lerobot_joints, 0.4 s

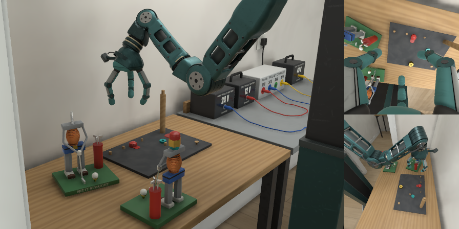R joints 2 28 99 41 -109 129, 518 58 205, -3 1 -100, -33 -94 0, 87, tips 0 -58 153, 42 24 153, -42 24 152. Torso joints 753. Camera -384 936 606, 60 -72 -34, -77 -64 2
{"j1.pos": 1.5, "j2.pos": 28.4, "j3.pos": 99.2, "j4.pos": 41.1, "j5.pos": -109.3, "j6.pos": 129.0, "grip.pos": 59, "thumb_x.pos": 0.0, "thumb_y.pos": -58.4, "thumb_z.pos": 152.9, "index_x.pos": 42.1, "index_y.pos": 24.3, "index_z.pos": 152.5, "middle_x.pos": -42.0, "middle_y.pos": 24.3, "middle_z.pos": 152.4, "t1.pos": 753.2}

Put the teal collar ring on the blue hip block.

{"j1.pos": 14.3, "j2.pos": 24.2, "j3.pos": 96.1, "j4.pos": 45.2, "j5.pos": -112.9, "j6.pos": 105.5, "grip.pos": 35, "thumb_x.pos": 0.0, "thumb_y.pos": -41.9, "thumb_z.pos": 149.6, "index_x.pos": 24.2, "index_y.pos": 14.0, "index_z.pos": 136.5, "middle_x.pos": -24.1, "middle_y.pos": 14.0, "middle_z.pos": 136.4, "t1.pos": 753.1}
